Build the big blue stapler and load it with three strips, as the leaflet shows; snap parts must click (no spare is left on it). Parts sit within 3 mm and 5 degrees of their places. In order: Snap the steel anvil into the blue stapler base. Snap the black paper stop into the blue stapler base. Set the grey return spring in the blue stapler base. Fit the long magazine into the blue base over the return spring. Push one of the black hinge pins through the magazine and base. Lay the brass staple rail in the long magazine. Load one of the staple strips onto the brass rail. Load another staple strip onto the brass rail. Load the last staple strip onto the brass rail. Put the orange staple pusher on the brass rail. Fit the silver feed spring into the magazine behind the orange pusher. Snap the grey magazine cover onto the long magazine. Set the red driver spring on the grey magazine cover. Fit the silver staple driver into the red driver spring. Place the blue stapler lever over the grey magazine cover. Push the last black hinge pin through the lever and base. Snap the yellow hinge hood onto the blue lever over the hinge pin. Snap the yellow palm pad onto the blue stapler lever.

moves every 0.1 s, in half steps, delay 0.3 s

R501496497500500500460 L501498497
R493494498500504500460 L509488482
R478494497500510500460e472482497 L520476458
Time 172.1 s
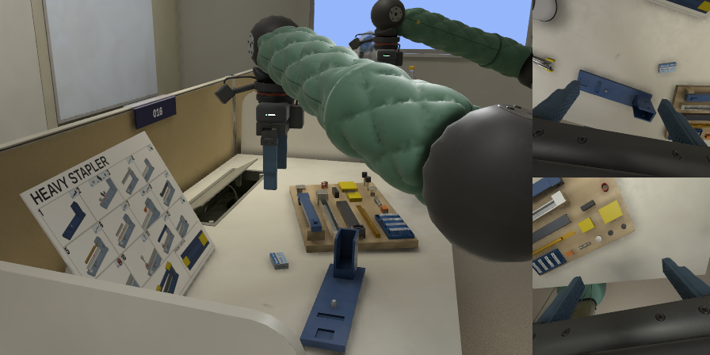C518 R579559608500600500514500599110e697541634 L507571461500600500514500599110e552534344

R459504496502518499460e454482496 L529466434
R442526496502528499474e441480494 L534468417
R436542496500536500500e437486493 L538474410
R434550498500542500500 L541476407
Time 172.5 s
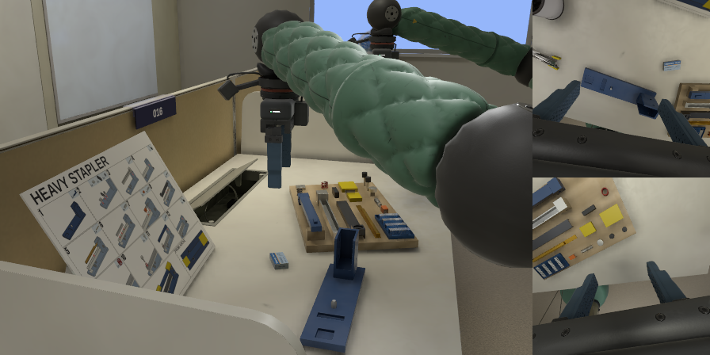C518 R574560608500600500521500598069e693539634 L510567453500600500514500599110e555533337

R437550499503546501500 L543476404
R432556499503552501500 L548476390
R432558497501556502500 L552478380e556506406
R434560496501558502500 L553482378e562508406
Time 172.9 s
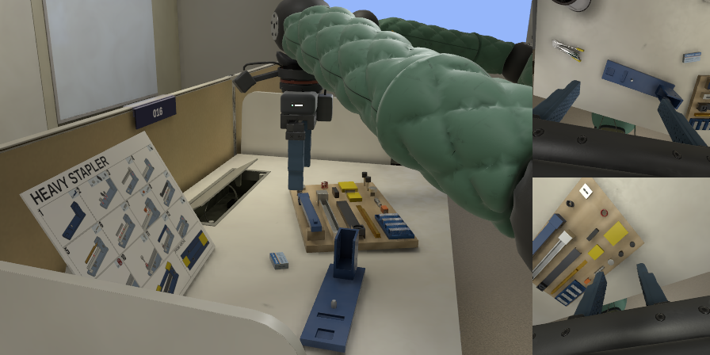C518 R562569608501600500546499589044e685537633 L517563437500600500514500599110e560533323

R434564498502560499500 L554482375e567516407
R435566500502560499500 L553486378e570518412
R435566500503556501500 L550486383
R439568499503552501500e422490475 L550488387
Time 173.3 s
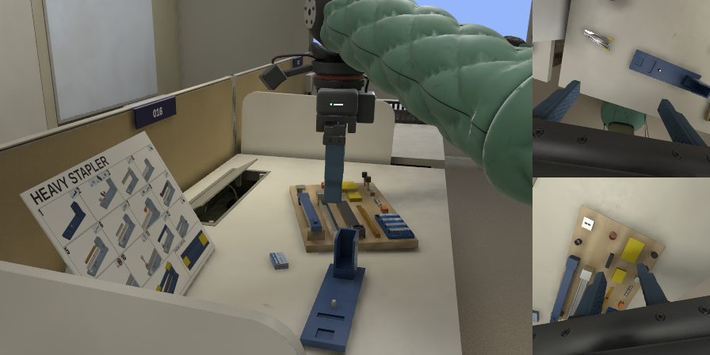C518 R545584608502600501582498558044e669532629 L529558408500600500514500599110e578535296

R441568498501548502500e425500476 L548490390
R451560497501538502500e432528484 L543494400
R462556500500528500500e444546491 L538494410
R477544499501520502500e460538494 L532494429
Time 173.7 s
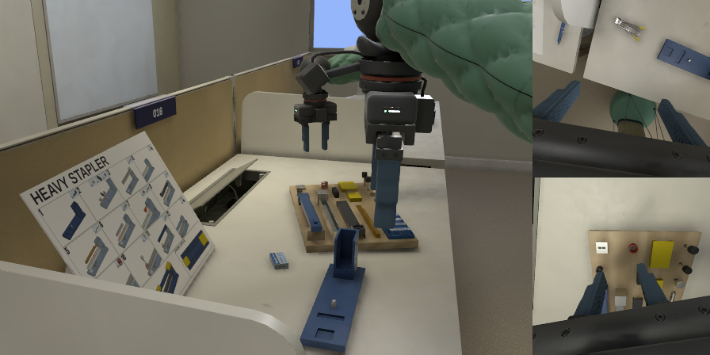C518 R531599608503600501597497522044e655530625 L539556384500600500514500599110e595540277

R487532500501512502500e471526495 L526496445
L516496472
R502500499500502500500 L505498490
hold
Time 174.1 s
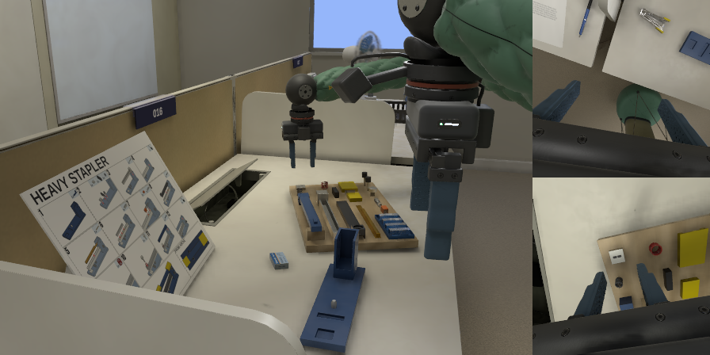C518 R525609608503600500600497507044e649537625 L545556370500600500514500599110e606543269

hold
hold
hold
R504492499 L504496499
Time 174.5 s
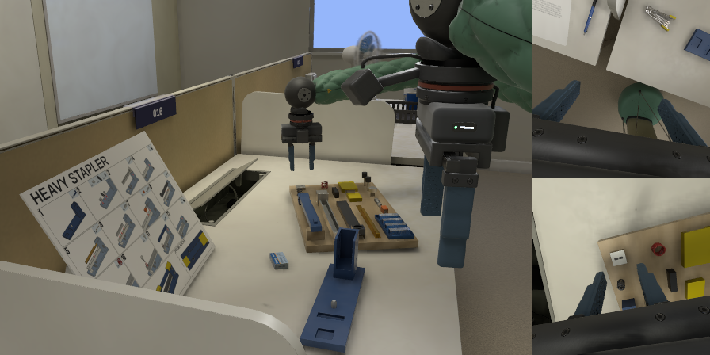C518 R525610608503600500600497506044e648538625 L546556367500600500514500599110e609544267

R504492499 L504494499
R503494497
hold
hold
R502496499
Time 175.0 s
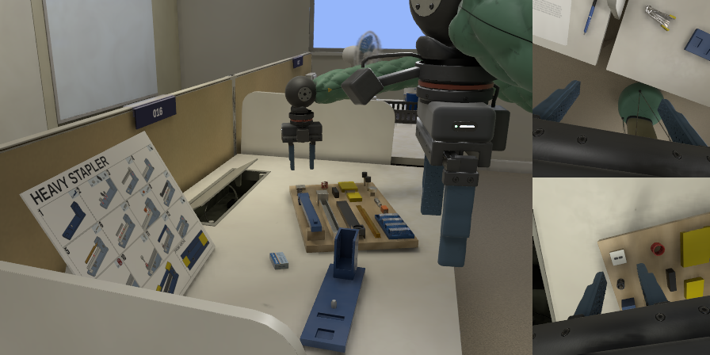C518 R525610608503600500600497506044e648538625 L546556367500600500514500599110e609544267

R502502499
R501516502
R499526504
R497530505500498500500
R499532503
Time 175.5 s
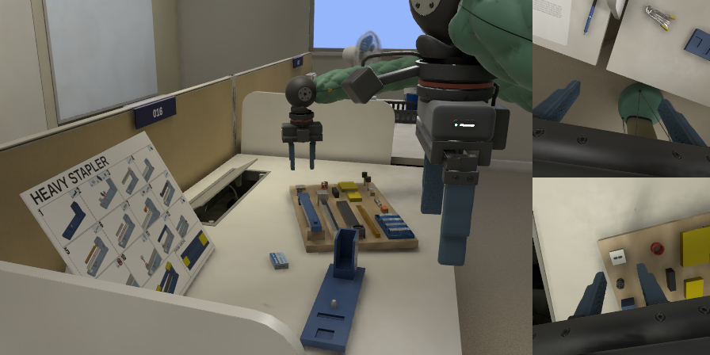C518 R525610608503600500600497506044e649538625 L546555367500600500514500599110e609544267

R500534500
R502528499
R504522499
R502514499
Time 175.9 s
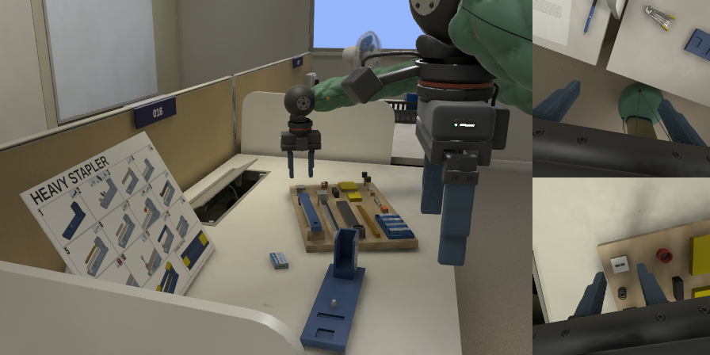C518 R524618609503600500600497507044e647541625 L546556367500600500514500599110e609544267

R502508499
hold
hold
R501496497500500500460
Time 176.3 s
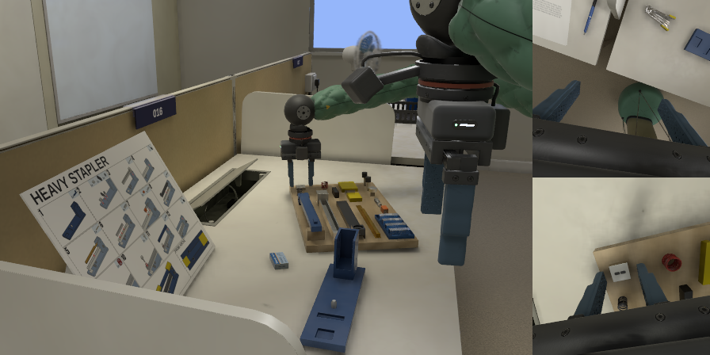C518 R524623609503600500600497507044e647543625 L546555367500600500514500599110e609544267

R501498497500500500460
R502498499500500500460
R502496499500500500490
R502496499500500500490
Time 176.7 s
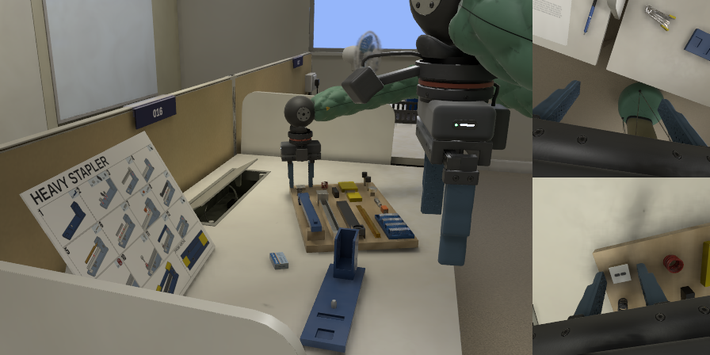C518 R524624609503600500600497507042e646543625 L546555367500600500514500599110e609544267

R502496499501500502490
hold
R502496499500500500500
hold
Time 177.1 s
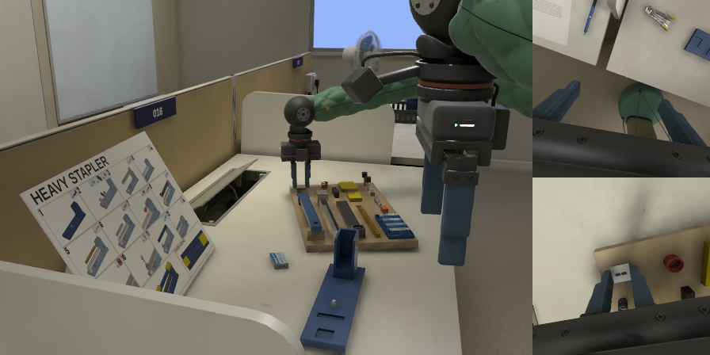C518 R524624609503600500600497507025e647543625 L546556367500600500514500599110e609544267

hold
hold
R503476497e485488492
R503452491
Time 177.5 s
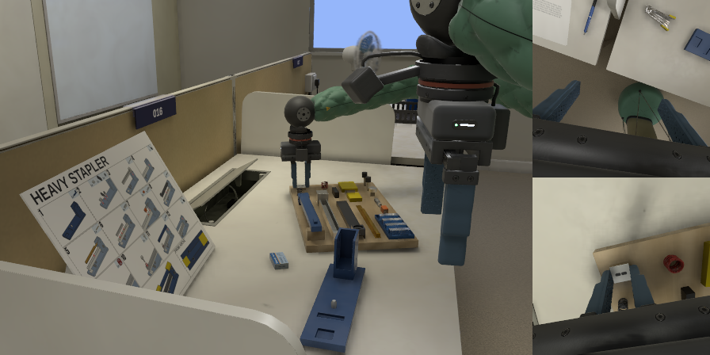C518 R524624609503600500600497507025e647543625 L546555367500600500514500599110e609544267

R502434468501502502500
R503434444500504500500
R501438426
R503446411500504500500e471472482
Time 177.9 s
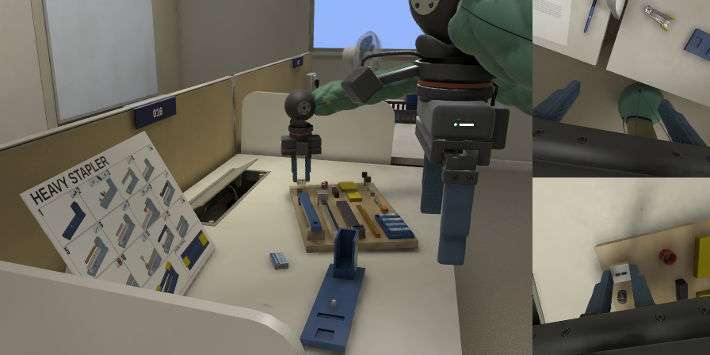C518 R525616606502600500600498506025e648540625 L546555367500600500514500599110e609544267

R503456405500504500500e468470479
R503462398500504500500e463472476
R503470400500504500500e463476476
R503472400498506501500
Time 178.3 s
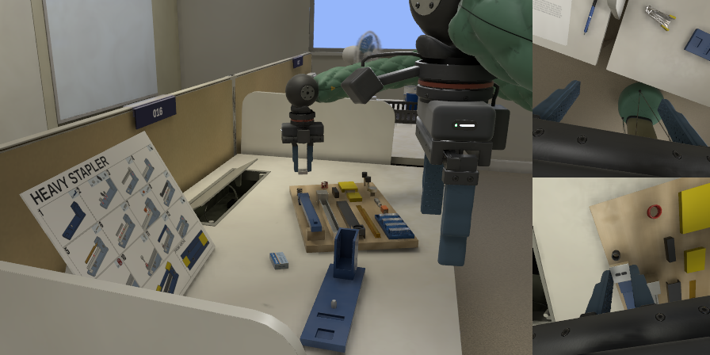C518 R525606591502600501600498503025e646536623 L546555367500600500514500599110e609544267

R503476398498506501500
R503480398500506500500
R503484400500506500500e451476465
R504484396498506501500e448474462
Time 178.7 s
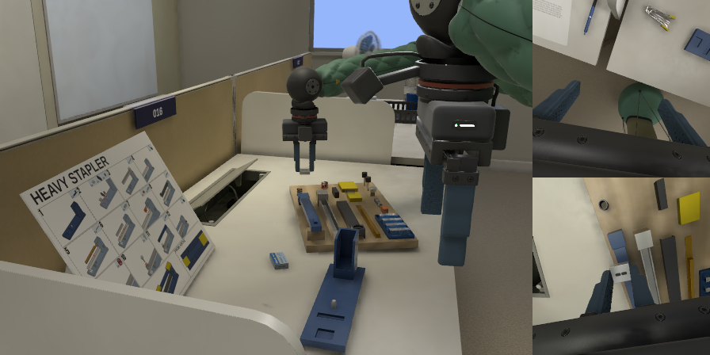C518 R525599566502600500600498499025e639529618 L546556367500600500514500599110e609544267

R503484398498506501500e448478462
R503486398500506500500e445480459
R505490398501506502500e443482455
R503492398501506502500e443484453
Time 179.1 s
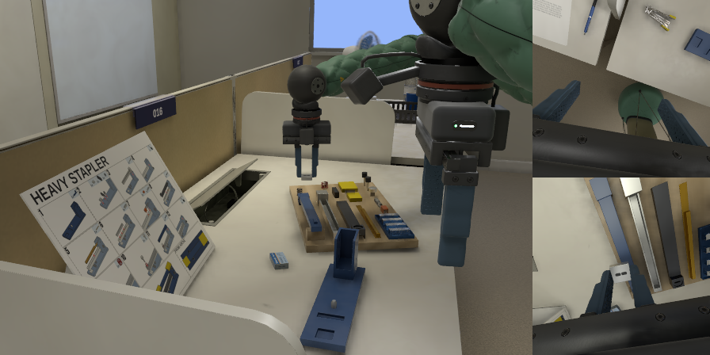C518 R525596544502600500600498494025e630523612 L546555367500600500514500599110e609544267

R504492396498506501500e441480448
R504494396498506501500
R503496398498508501500
R503498398500508500500
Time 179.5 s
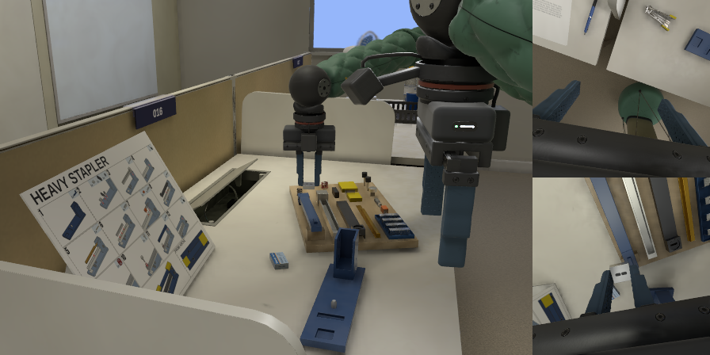C518 R525595525501600501600499491025e622520605 L546556367500600500514500599110e609544267

R503500400500506500500e440488437
R505500398499506503500e441486433
R505502399499506503500e442490432
R505506399498506501500e441494427
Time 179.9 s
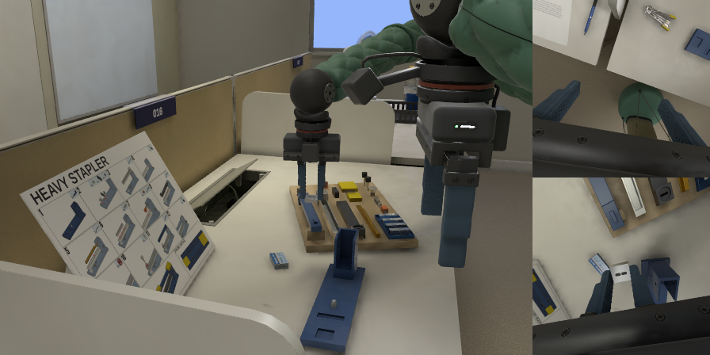C518 R525595499502600501599499485025e608514591 L546556367500600500514500599110e609544267

R503508398498506501500e441496422
R503508398500506500500
R503510400500506500500
R503514398499506503500
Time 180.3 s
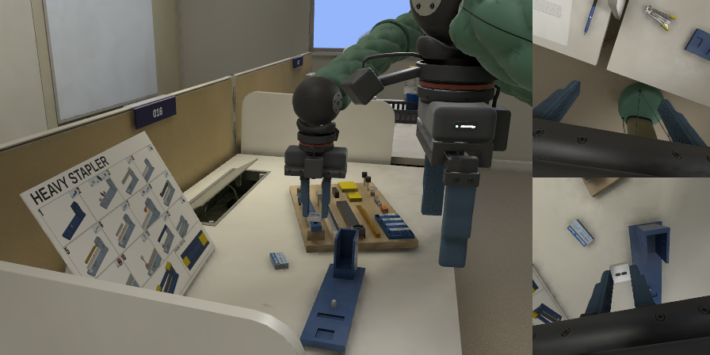C518 R525597477501600500598499480025e598511576 L546556367500600500514500599110e609544267

R503518400499504503500e448508416
R505524404500504500500e451508413
R505530404500504500500
R505538410499504503500
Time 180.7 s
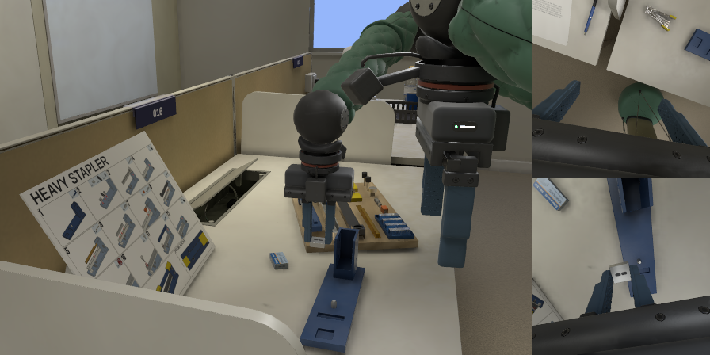C518 R525600458500600501597500476025e589510564 L546556367500600500514500599110e609544267

R503544425
R502548442498502501500
R502544466
R503538482500502500500e479526469
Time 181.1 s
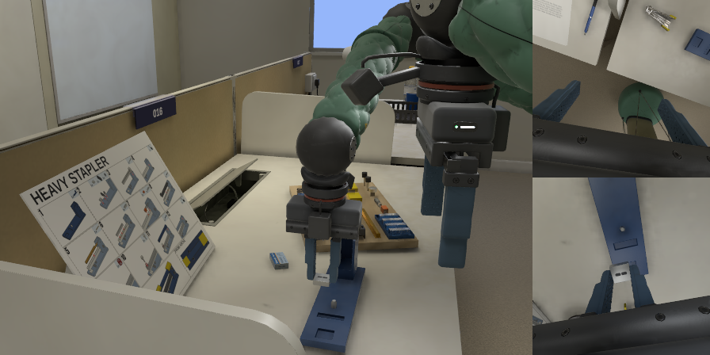C518 R526608437500600501596500474025e580512547 L546556367500600500514500599110e609544267

R503524495
R504510499
R503502501
hold
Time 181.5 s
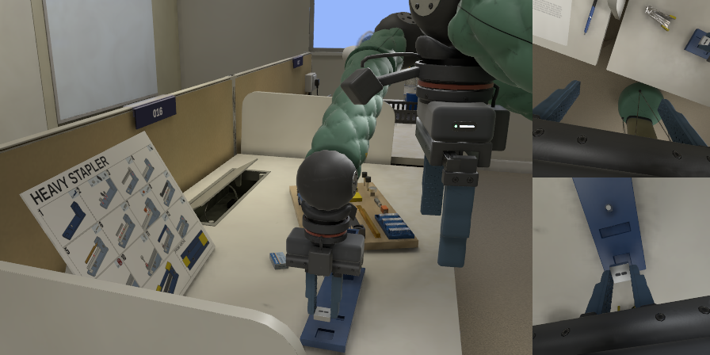C518 R526618430500600501596500472025e575517538 L546556367500600500514500599110e608543267

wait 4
R501498504
hold
hold
hold
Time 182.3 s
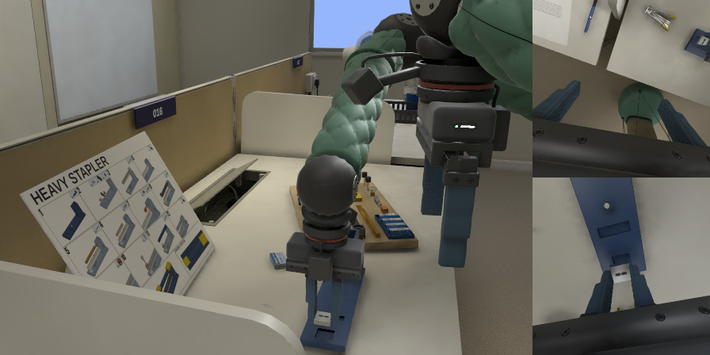C518 R526619430500600500596500472025e575518538 L546556367500600500514500599110e609543267

R507500502
R509506503498498501500
R507512502
R503516501
R503520501
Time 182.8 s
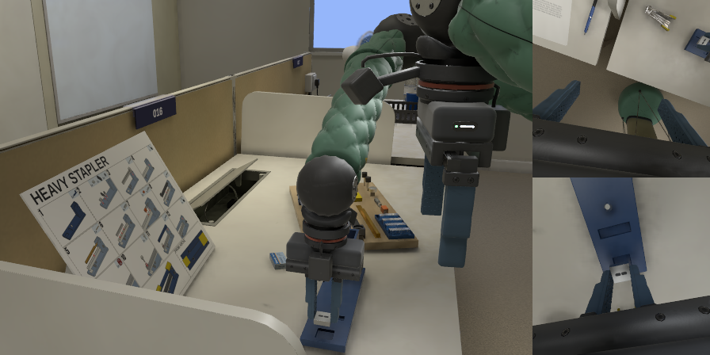C518 R526619431500600500596500473025e575518539 L546556367500600500514500599110e608543267

R503520501
R503514501
R503508501
hold
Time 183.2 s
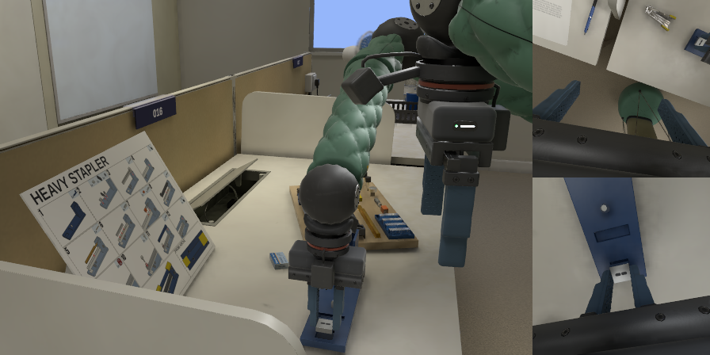C518 R527624431500600500596500473025e574521539 L546556367500600500514500599110e609543267

hold
R503504503
R503508503
R503512503
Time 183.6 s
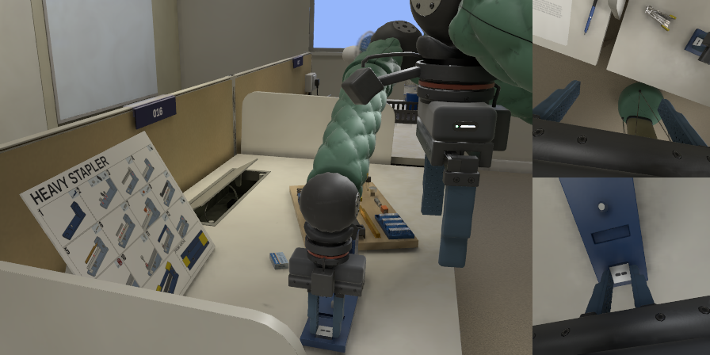C518 R526625430500600499596500473025e573521538 L546556367500600500514500599110e608543267

R503516503
R503520503
R503522503
R503522503
hold
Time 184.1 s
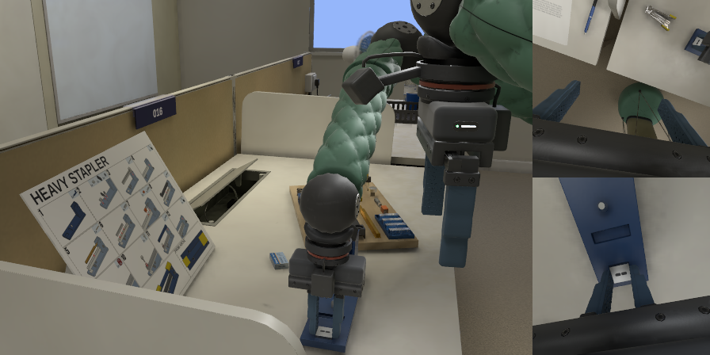C518 R526626430500600499596500473025e573522538 L546556367500600500514500599110e608543267

hold
R503512503
R503506503
R503502503
R503498503500500500513
hold
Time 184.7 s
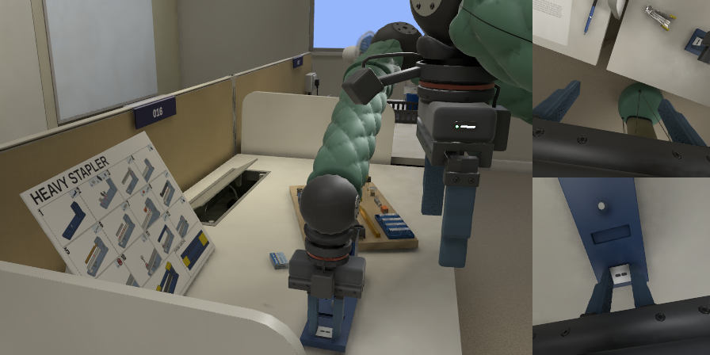C518 R526626430500600500596500473025e573522538 L546556367500600500514500599110e608544267

hold
hold
hold
hold
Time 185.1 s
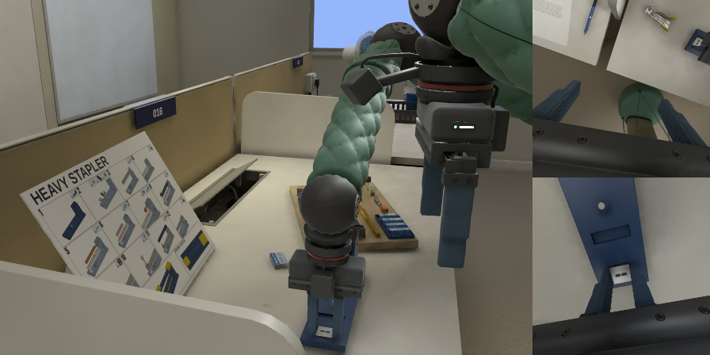C518 R527626431500600500596500473038e573522539 L546556367500600500514500599110e608543267

hold
R502476506500502500522e501494496
R505456515500504500500e508482506
R509440539500506500500e520474529
R512440563500510500500
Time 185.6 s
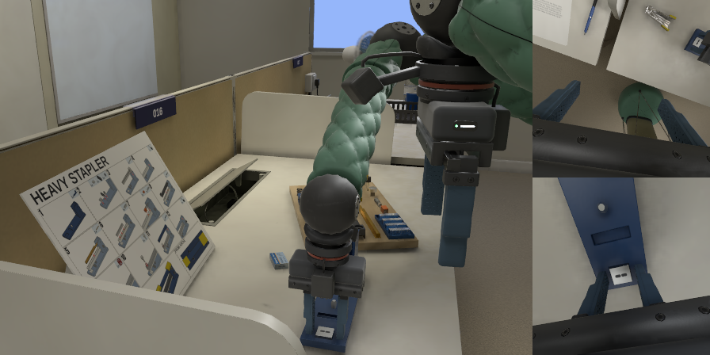C518 R527626431500600500596500473038e573522538 L546556367500600500514500599110e608543267

R511444585500514500500
R512452597500516500500
R513460599500518500500
R514464603501520497500e544486572
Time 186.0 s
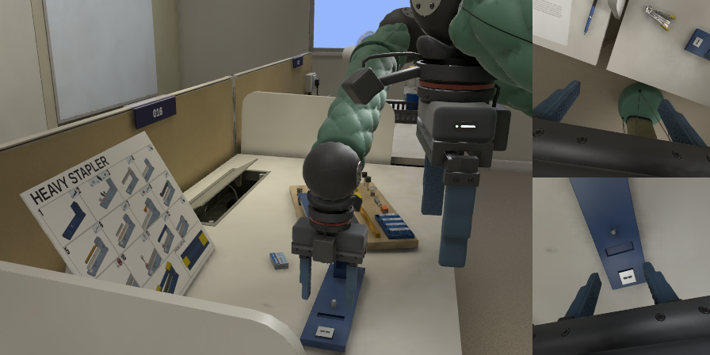C518 R528613443500600500594500466060e581513550 L546555367500600500514500599110e608544267

R516468600501520497500e545486567
R516472600500522500500e547494569
R515474604500522500500e550498570
R514476607502524499500
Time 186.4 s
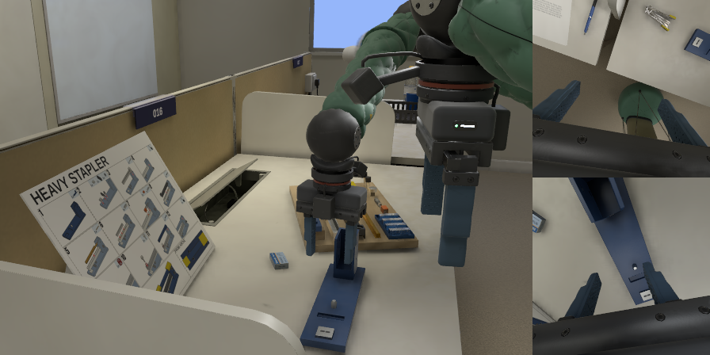C518 R531605465500600500588500453060e593509568 L546556367500600500514500599110e609544267

R515478604502524499500
R515482604501524497500e554506564
R514482607501526497500e555506560
R516484606502526499500e556508557
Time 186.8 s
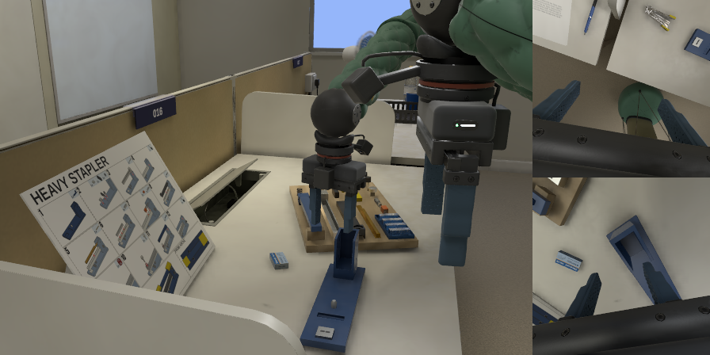C518 R534601487500600500579500438060e606507584 L546556367500600500514500599110e609544267

R516484606500526500500e558512557
R515486604500524500500e555516552
R514488607502526499500e555524554
R515492604502526499500e550550557
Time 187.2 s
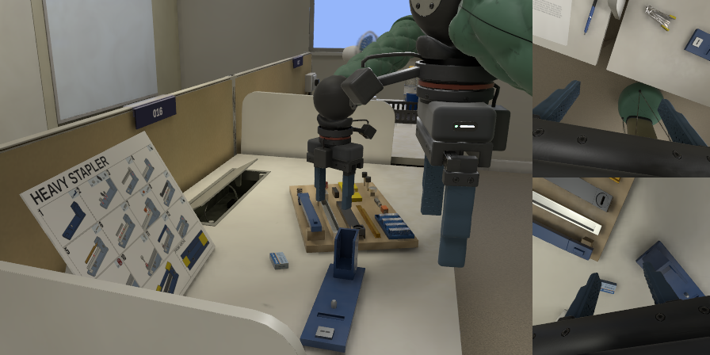C518 R537598509501600500565499424060e621508598 L546556367500600500514500599110e609544267

R515494604502526499500e549554555
R514496609501524497500e553540548
R514496609500524500500e553534542
R516498606500524500500e550554545
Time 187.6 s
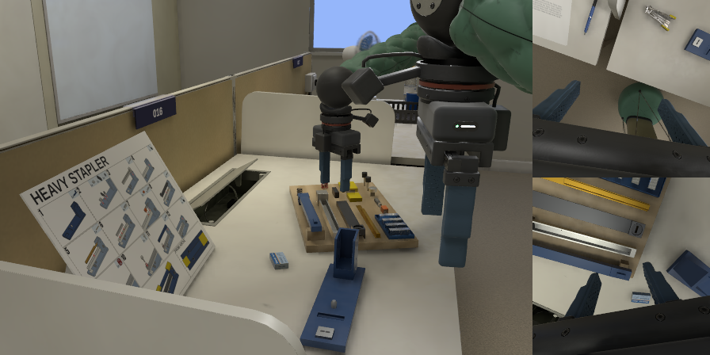C518 R540596529501600500552499414060e631514608 L546556367500600500514500599110e609544267

R517502604502522499500e546554540
R516506606502522499500e546542531
R514508607502522499500e547532527
R515512604500520500500e541530522
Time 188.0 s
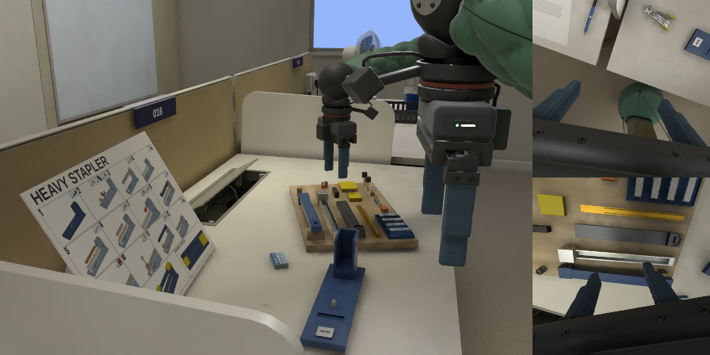C518 R543596555502600500534499406060e649526622 L546555367500600500514500599110e609544267

R514518601500518500500e536542522
R513526599502516499500e530556522
R513538586502514499500e522546516
R510544570502512499500e516528510
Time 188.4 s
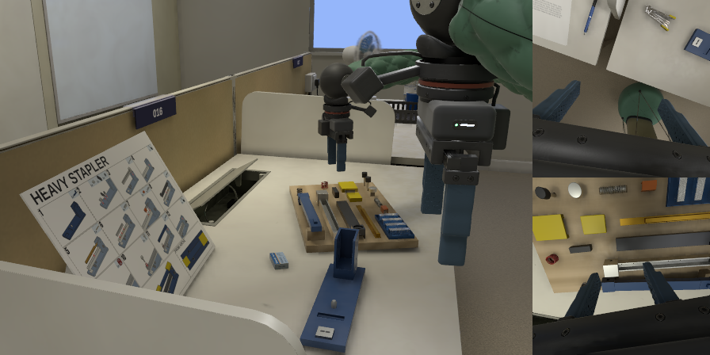C518 R546599577502600499519499402060e661534628 L546555367500600500514500599110e609544267

R508544544500508500500e506518504
R504536518500504500500
R502520506
hold
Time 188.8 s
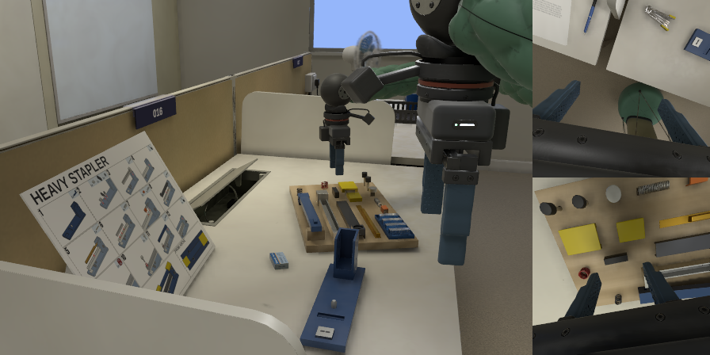C518 R548609593503600499510499401060e667542631 L546556367500600500514500599110e609544267

hold
hold
hold
hold
R501498496
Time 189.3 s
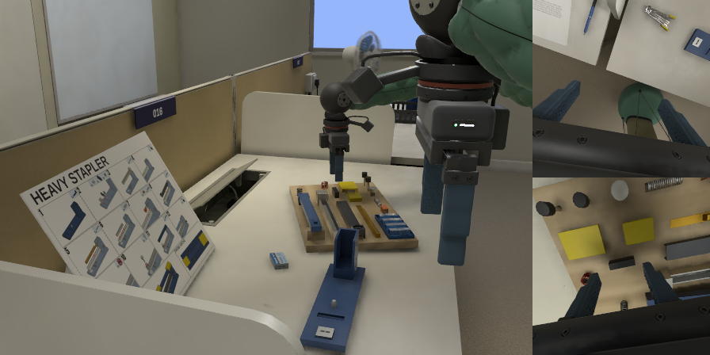C518 R548612594503600500510499400060e667543631 L546555367500600500514500599110e609544267

hold
hold
hold
R502514499
R502532499503500501500
